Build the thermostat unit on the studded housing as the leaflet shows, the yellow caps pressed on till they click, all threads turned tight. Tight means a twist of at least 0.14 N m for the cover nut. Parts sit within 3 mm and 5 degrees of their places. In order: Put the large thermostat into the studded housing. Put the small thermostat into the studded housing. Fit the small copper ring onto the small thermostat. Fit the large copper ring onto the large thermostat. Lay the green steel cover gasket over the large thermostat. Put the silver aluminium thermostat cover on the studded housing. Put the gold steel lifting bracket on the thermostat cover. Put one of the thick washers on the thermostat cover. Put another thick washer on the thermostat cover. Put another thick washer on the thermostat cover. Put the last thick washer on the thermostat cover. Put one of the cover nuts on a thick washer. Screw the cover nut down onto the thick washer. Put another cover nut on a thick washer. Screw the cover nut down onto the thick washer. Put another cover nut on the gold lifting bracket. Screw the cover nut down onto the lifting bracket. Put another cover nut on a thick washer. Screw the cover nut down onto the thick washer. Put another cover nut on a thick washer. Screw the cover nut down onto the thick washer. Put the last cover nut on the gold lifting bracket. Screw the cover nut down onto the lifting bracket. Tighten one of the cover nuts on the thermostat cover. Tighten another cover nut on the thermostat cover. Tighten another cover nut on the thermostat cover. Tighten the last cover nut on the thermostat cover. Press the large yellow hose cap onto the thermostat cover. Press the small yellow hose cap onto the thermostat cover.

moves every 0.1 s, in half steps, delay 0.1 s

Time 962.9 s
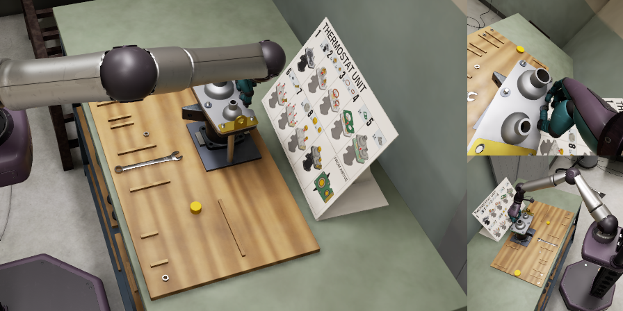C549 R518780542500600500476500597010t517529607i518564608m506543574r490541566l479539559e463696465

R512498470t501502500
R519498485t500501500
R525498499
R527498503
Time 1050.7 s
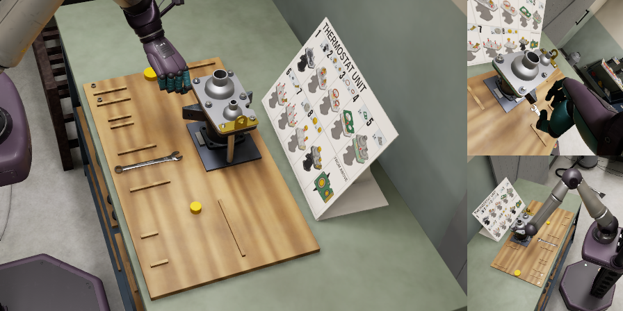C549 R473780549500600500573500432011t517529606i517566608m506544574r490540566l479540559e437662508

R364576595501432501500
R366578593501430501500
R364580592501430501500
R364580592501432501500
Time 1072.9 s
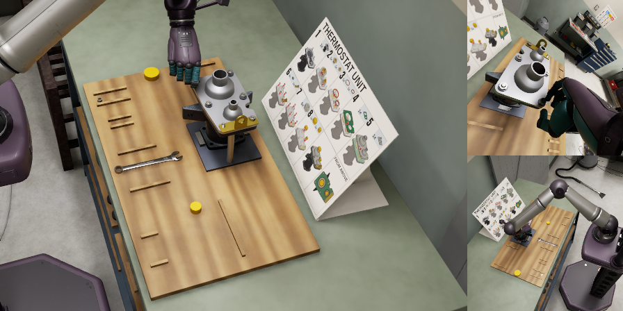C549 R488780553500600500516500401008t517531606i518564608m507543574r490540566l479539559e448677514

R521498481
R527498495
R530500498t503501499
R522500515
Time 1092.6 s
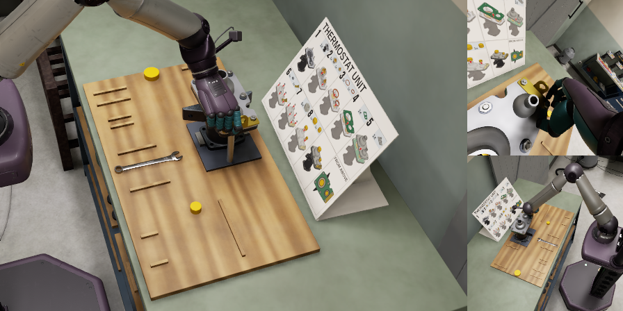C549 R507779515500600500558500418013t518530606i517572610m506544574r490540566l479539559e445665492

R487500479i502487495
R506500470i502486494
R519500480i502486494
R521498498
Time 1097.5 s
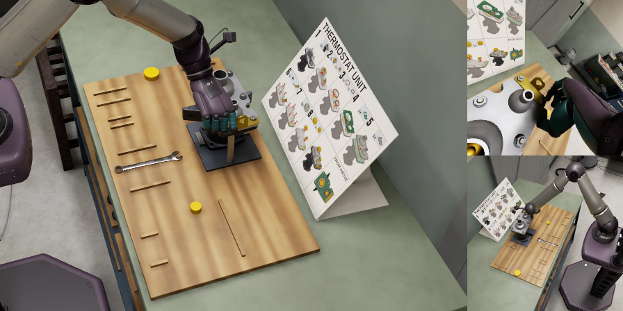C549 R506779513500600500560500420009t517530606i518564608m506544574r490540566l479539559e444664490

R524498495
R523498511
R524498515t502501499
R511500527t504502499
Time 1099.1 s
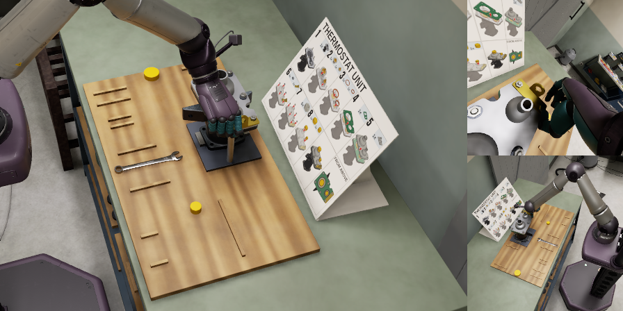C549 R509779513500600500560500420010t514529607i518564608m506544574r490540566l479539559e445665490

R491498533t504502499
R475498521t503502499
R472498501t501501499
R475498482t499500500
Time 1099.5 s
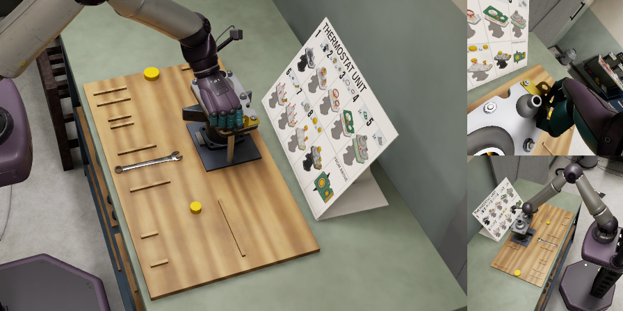C549 R509779517500600500560500420009t519530606i518565608m506544574r490540566l479539559e446666492

R474500475
R481500482
Ri500497499
Ri500499500
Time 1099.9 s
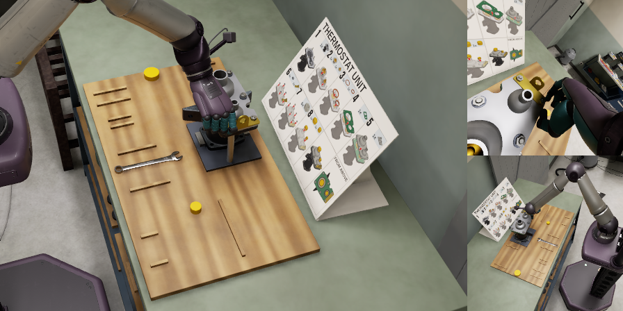C549 R505780514500600500560500420008t518530606i518564608m506544574r490540566l479539559e444663491

R497498497
R497498497
hold
R504498493
R518498484
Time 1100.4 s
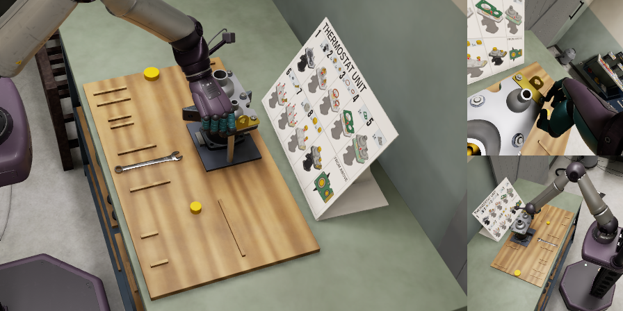C549 R505779514500600500560500420008t517530606i518564608m506543574r490540566l479539559e443663491

R525498482
R524498492500498500500
R520500502
R524498506
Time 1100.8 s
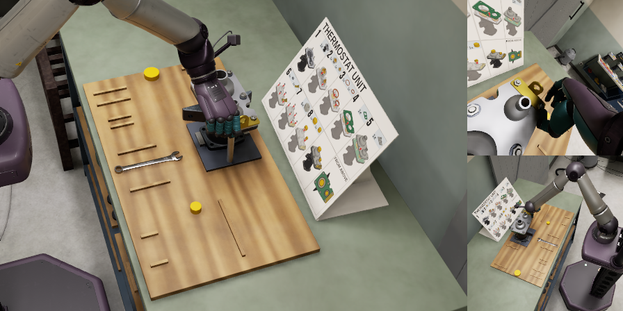C549 R508779512500600500560500420010t516529607i518564608m506543574r490540566l479539559e445664490

R517500516
R498500528t502502499
R481500526
R472498512
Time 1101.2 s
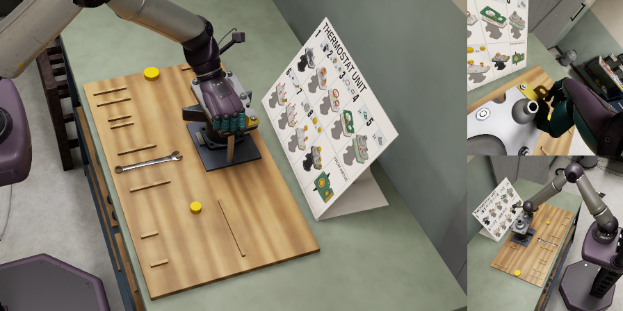C549 R511779515500600500560500420009t517530607i518564608m506543574r490540566l479539559e446666491

R471498492
R470498485
R480500478
R500500467
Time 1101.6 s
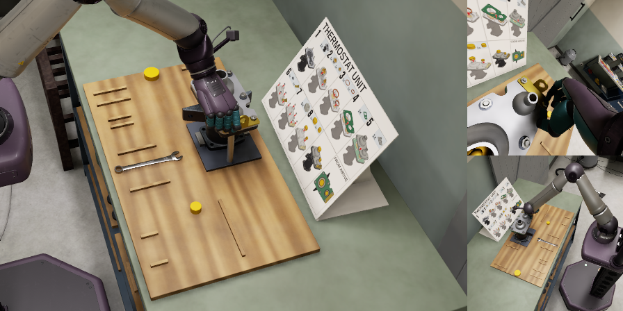C549 R506779515500600500560500420009t518531606i518566609m506544574r490540566l479539559e444664491

R519500468i500497499
R525498485i500499499
R524498504
R526498511t501501500
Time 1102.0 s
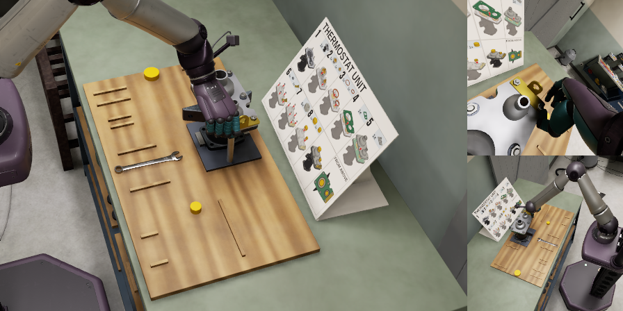C549 R508779512500600500560500420009t516529607i518563608m506543574r490540566l479539559e445664490

R520500519
R499500530t504502499
R481500526t503503498
R472498512
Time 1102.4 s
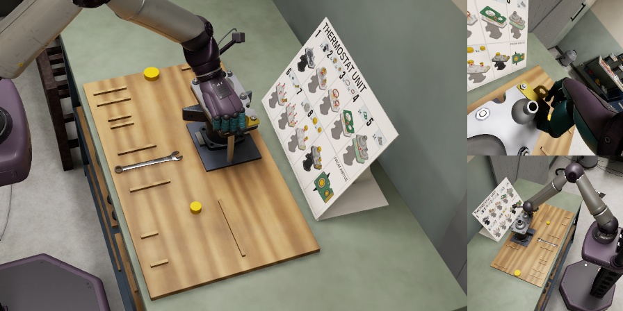C549 R510780516500600500560500420009t518530607i518564607m506543574r490540566l479539559e446666492

R470498494t499500500
R470498485i500499500
R478500479
R500500467i500497500
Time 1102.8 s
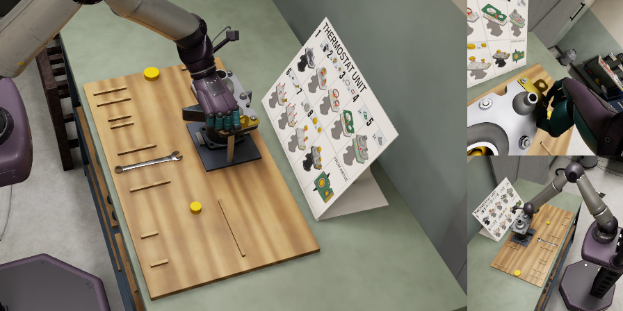C549 R506779515500600500560500420009t518531606i518566608m506544574r490540566l479539559e444664491

R519500468
R526498484
R524498504
R526498511i500500499
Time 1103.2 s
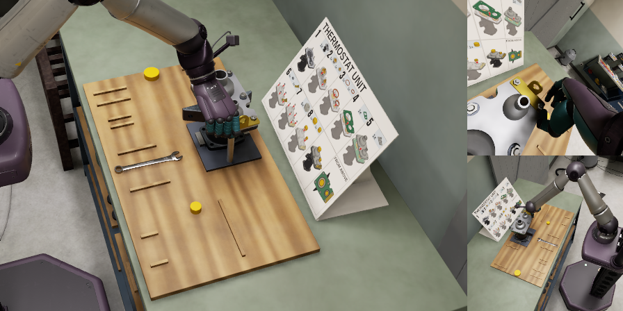C549 R508779512500600500560500420010t515529607i518564608m506544574r490540566l479539559e445664490

R519498521t504502499
R500500533
R480500527
R472500512
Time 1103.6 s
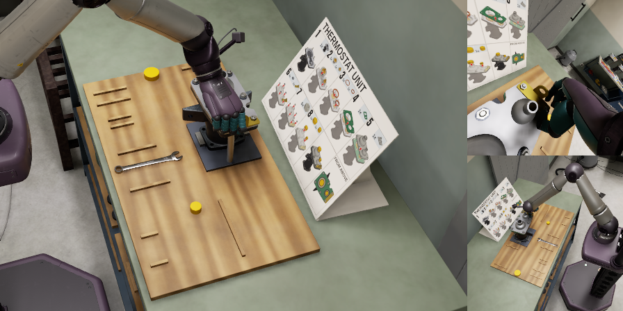C549 R511779515500600500560500420009t518530607i518564607m506544574r490540566l479539559e446666491

R471498492
R468498484t499500500i500498500
R480498478
R502500466
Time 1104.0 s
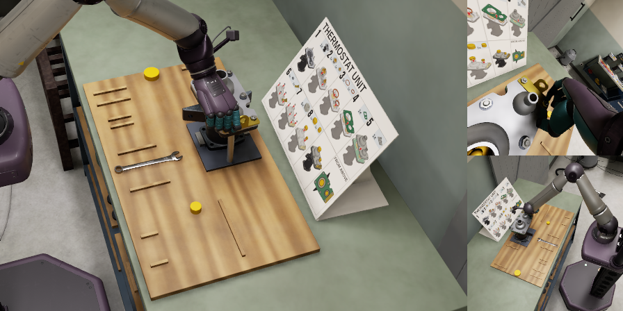C549 R507779516500600500560500420009t518531606i518566608m506544574r490540566l479539559e444664491

R520500467i500497499
R526500484i500499499
R523498505
R526498513
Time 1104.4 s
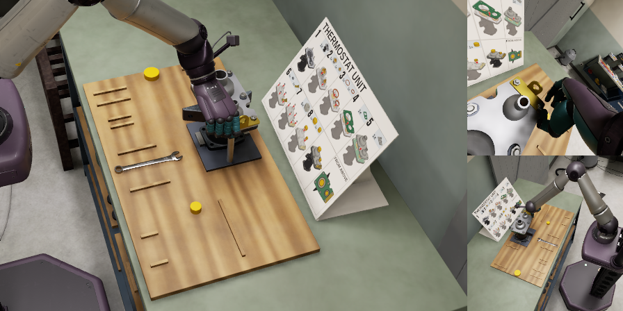C549 R508780512500600500560500420009t516530606i518563608m506543574r490540566l479539559e444664489

R519498521t504501500
R501500531t506501499
R482500527
R472500512
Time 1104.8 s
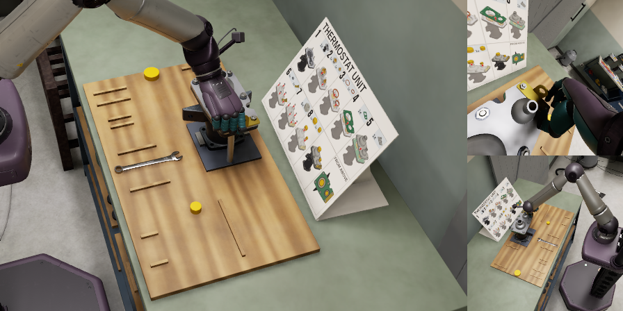C549 R511779515500600500560500420009t517530607i518563607m506543574r490540566l479539559e446666491

R473496491t499500500
R472498477i500499500
R475498477i500497499
R484500485
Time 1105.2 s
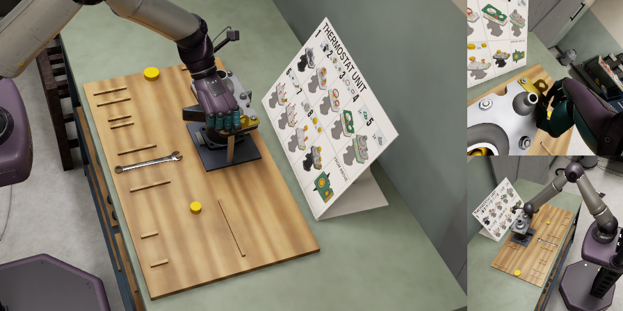C549 R506779515500600500560500420009t518530606i518565608m506544574r490540566l479539559e444664491

hold
hold
hold
R512498490i500500501
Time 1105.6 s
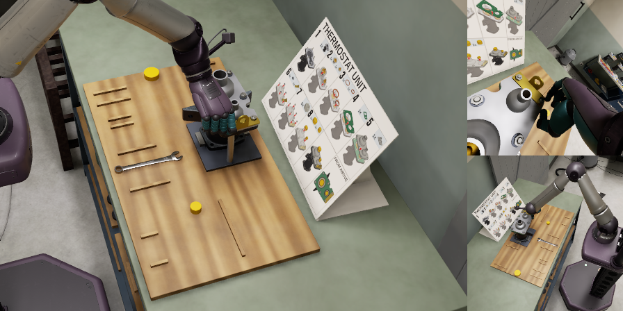C549 R505779514500600500560500420009t517530606i518564607m506543574r490540566l479539559e444663490

R524498484
R528500488
R524500498499498499500i500500499
R523500505
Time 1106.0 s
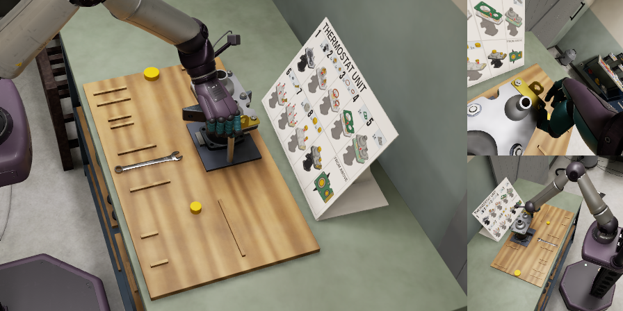C549 R508779513500600500561500420010t516530607i518564608m506543574r490540566l479539559e445665490

R524498509
R509500520t502501499
R488500530t502502499
R474500519
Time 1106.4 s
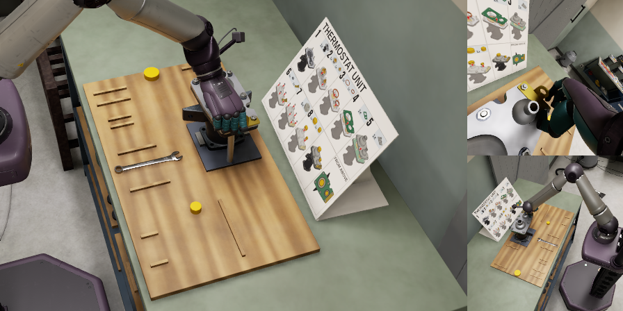C549 R511779515500600499561499421010t517530607i518564607m506544574r490540566l479539559e446666491

R470498502
R471498487
R471500481i500498500
R491500472t500499500
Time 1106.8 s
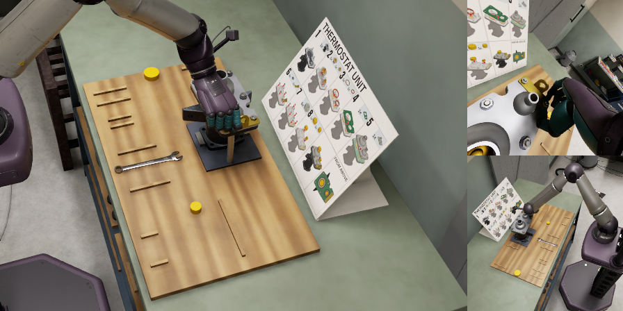C549 R507779516500600499561499421009t518531606i518566608m506544574r490540566l479539559e445665492

R512500464i500496499
R526498475
R525498494i500499500
R524498509t500501500
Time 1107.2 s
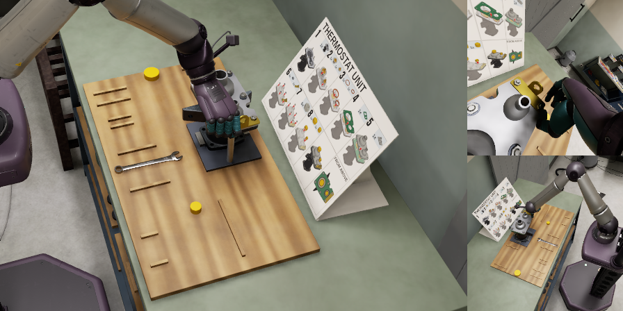C549 R508779512500600499561500421010t517529607i518563607m506543574r490540566l479539559e445664490

R524500512
R509500522t502502499
R488500530t502503499
R475500521
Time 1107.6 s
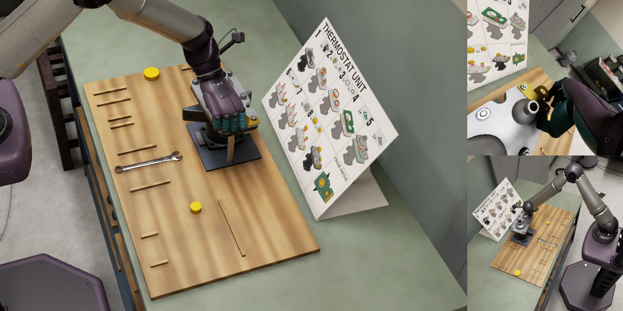C549 R511780516500600499561499421009t518530606i518563608m506543574r490540566l479539559e446666491

R470498502t500501500
R471498487t500499500
R471500481t499499500
R488500472
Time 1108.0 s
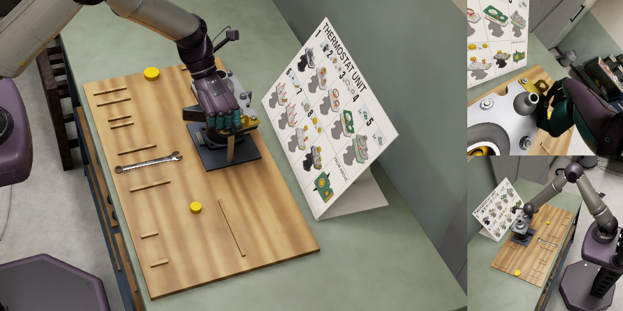C549 R506779515500600499561499421009t518530606i518566609m506544574r490540566l479539559e444664491

R512500464i500497498
R525500474
R527498495i500500499
R524498509i500500501
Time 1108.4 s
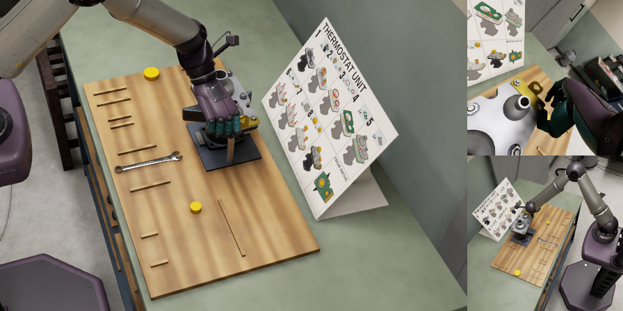C549 R508780512500600499561500421009t515529607i518563607m506543574r490540566l479539559e445664489

R524498515t503501500i500500501
R511498527
R490500531t504502499
R475500521
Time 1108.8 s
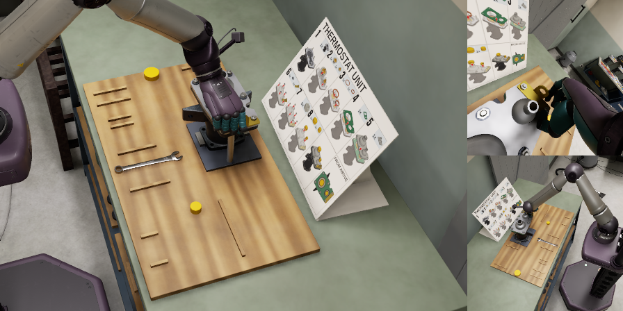C549 R511779515500600499561499421010t517529607i518564608m506544574r490540566l479539559e446666491

R472498501t500501499
R474498481t499500500
R474500472
R478500479
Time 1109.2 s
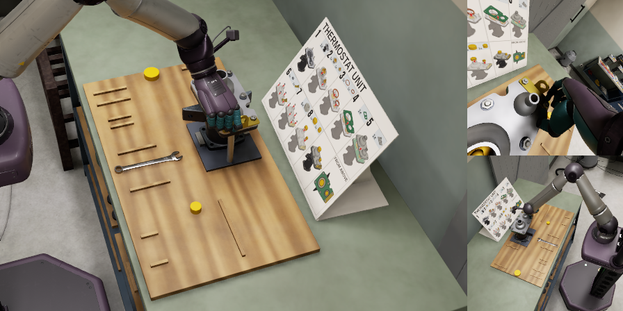C549 R506779515500600499561499421009t518530606i518565609m506544574r490540566l479539559e444664491

Ri500498499e493494502
Ri500499499
hold
hold
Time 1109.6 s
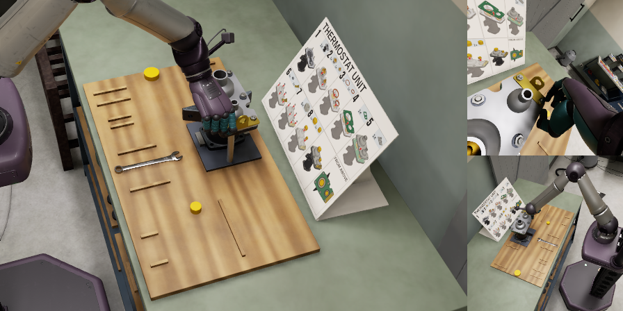C549 R505780514500600499561499421009t518530607i518564608m506544574r490540566l479539559e443663491

R511496488501500501500
R521496481
R525498485503502500500
R523500497
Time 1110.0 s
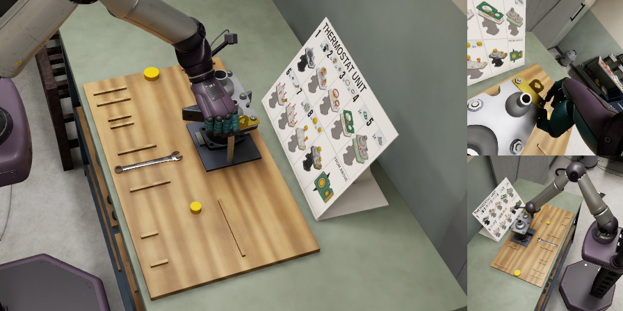C549 R507779512500600500561500421009t518530607i518564608m506544574r490540566l479539559e444664490

R521500506
R524498509500502500500
R509498522t503502498
R490500529t503503498
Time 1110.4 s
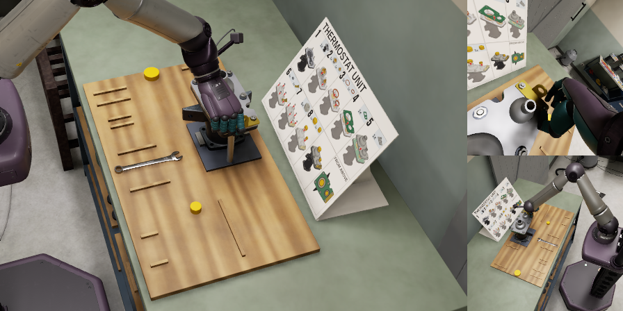C549 R510779514500600501561501420011t516528608i518564608m506544574r490540566l479539559e445665490

R475500521
R470498502t500501500
R473496488t500499500
R473498482
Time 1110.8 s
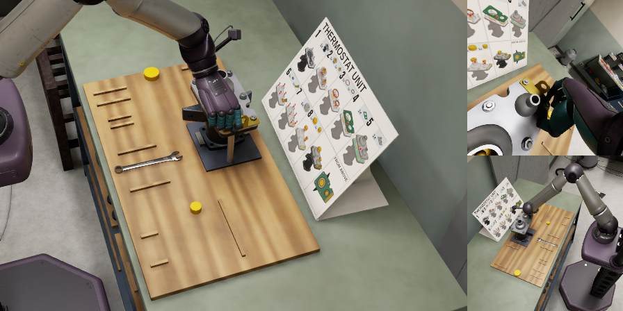C549 R508779516500600500560500420009t518531606i518566608m506544574r490540566l479539559e445665492

R489500473
R512500464
R525500474
R525500494
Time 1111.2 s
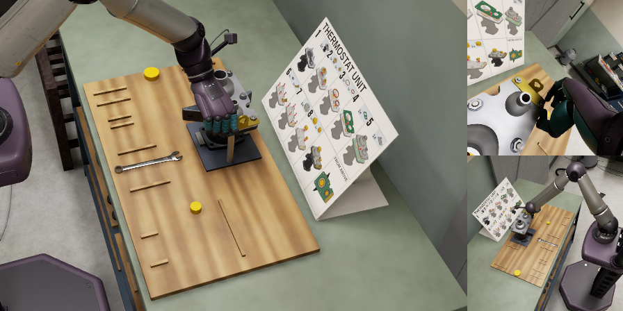C549 R507779512500600500560500420009t518530606i518564608m506544574r490540566l479539559e444664490

R524500509t500501500
R526498513
R509498522t502502499
R490500529t502503499
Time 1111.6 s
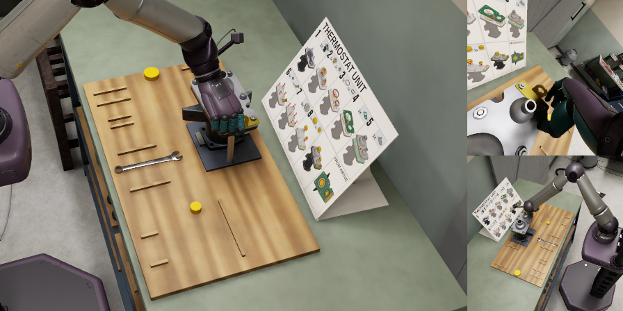C549 R511779514500600500560501420010t517529607i518564608m506544574r490540566l479539559e446666491

R475500521
R472498504t500501500
R473498488
R473498482t500499500
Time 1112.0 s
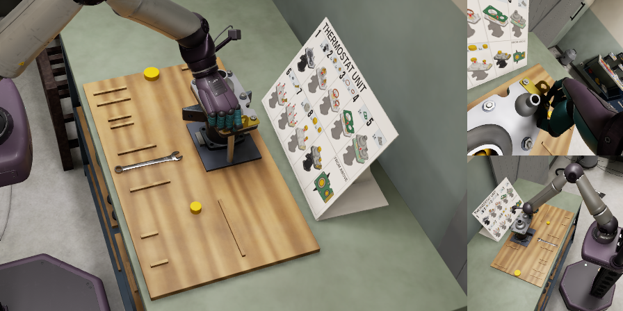C549 R508779516500600500560500420009t518531606i518566608m506544574r490540566l479539559e445665492

R489500473
R512500464
R525500474
R525500494
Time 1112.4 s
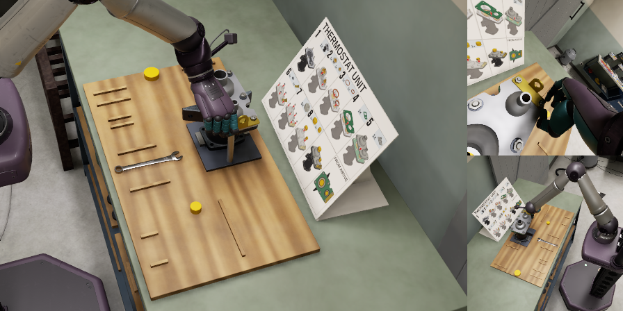C549 R507779512500600500560500420009t518530606i518564608m506544574r490540566l479539559e444664490

R524498509
R526498513
R509498522t502502499
R490500529t502503499
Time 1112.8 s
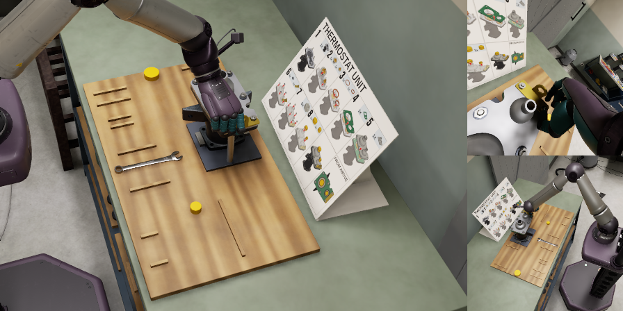C549 R510779514500600501560501420011t516528607i518564608m506544574r490540566l479539559e445665490

R475500521t501502499
R472498501
R475498482
R475498477t500499500
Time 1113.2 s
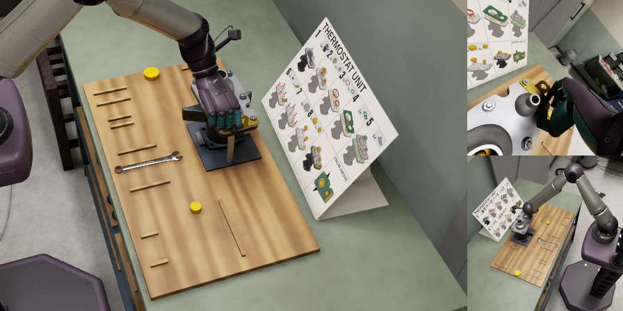C549 R508779516500600500560500420009t518531606i518565608m506544574r490540566l479539559e445665492

R481500482
hold
hold
hold
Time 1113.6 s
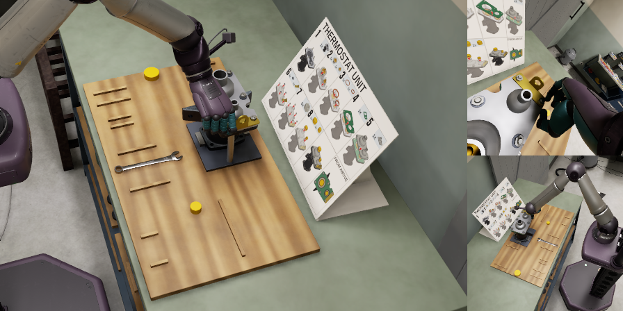C549 R505779514500600500560501420009t518530606i518564608m506544574r490540566l479539559e444664490

R510498498512484484500t500499500i500501500
R520498499523468470500
R517498499523456472500
R507498498515452487500
R501498499504452498500
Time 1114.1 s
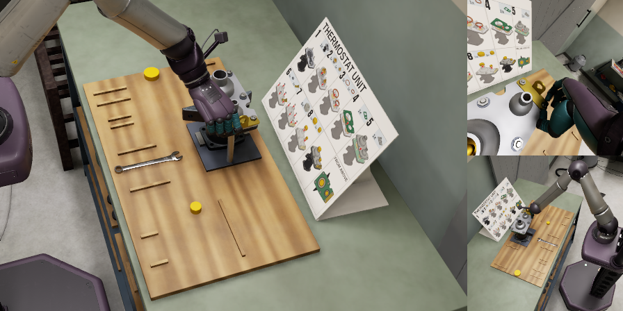C549 R508779514511599511573499431010t518529606i518565608m506544574r490540566l479539559e440660487

R500498497499454501500
R500498497499466501500
hold
R499498499
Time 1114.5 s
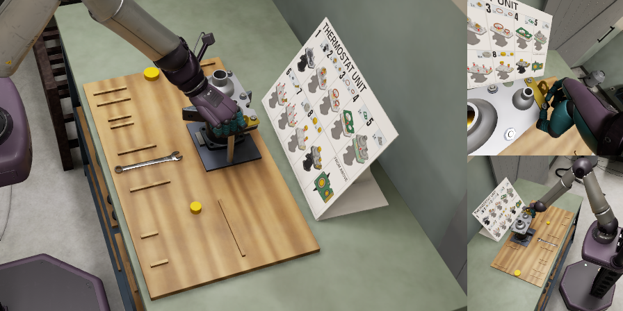C549 R509779514508599514587500450010t518529606i518565608m506544574r490540566l479539559e438658484

hold
hold
R497500500501510499500t500502499i500498499
R497502500501518499500t500505498i500496498m500500498r500500498l500500499
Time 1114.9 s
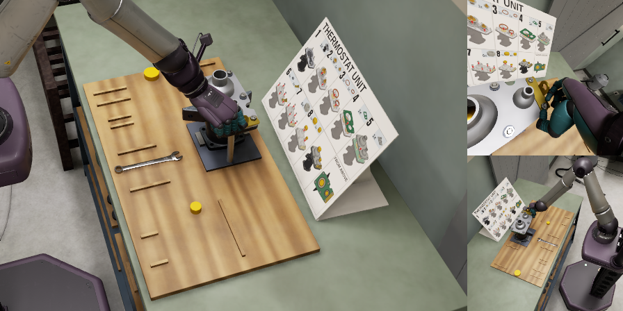C549 R509779514508599514587500451010t518529606i518565608m506544574r490540566l479539559e438658484

R499502501501518499500t500502499i500498499m501500500r500501500l500499500
Rt501506498i501494498m500500498r500501498l500500498
R499500499t500498501i500501501m500500501r500500501l500500501
R497500497500502500500t500502500i500497500m500500499r500499500l500501500
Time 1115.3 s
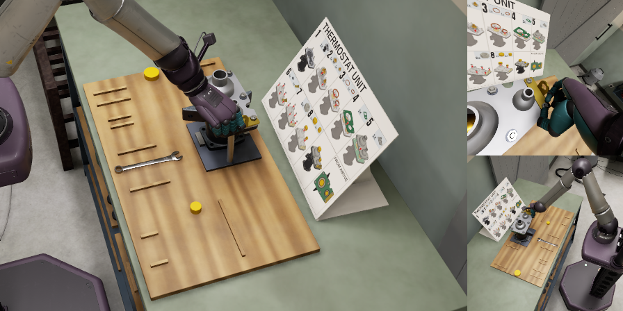C549 R509780515509599514583500444003t518534605i518560606m506543573r490541564l479539558e439659486

R497500497500502500500t500508497i501492497m500500498r500500498l500500499
Rt502517492i503485492m500500497r500500497l501500497
R499498499500502500500t502519490i503483490m500500497r500500497l501500497
R499498499500502500500t502519489i504482489m500500497r500500497
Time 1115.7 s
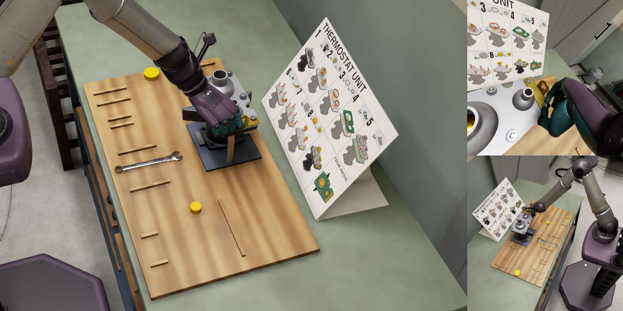C549 R508780515509599514582500443002t518535605i519559607m506543570r490540562l479539556e439659486

Rm500500497r500500497l500500498
R500500500500502500500t502520488i503481488m500500497l500500498
Rm500500497r500500497l500501498
R499502499500502500500m500500497l500501498
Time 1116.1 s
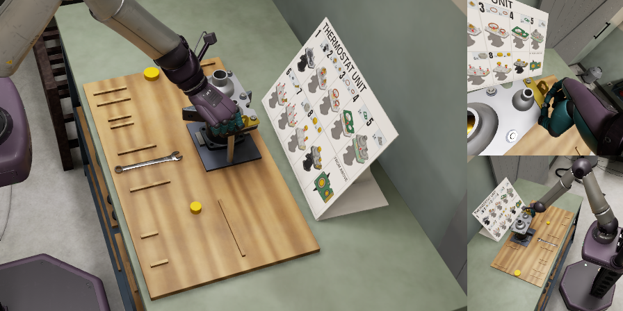C549 R508779515510599513582500442001t518535606i519559608m506543566r490540559l479540554e439659486

hold
R499502499501504499500t503520487m500501498r500501498l500501498
R499502499501514499500
R499502499501526499500
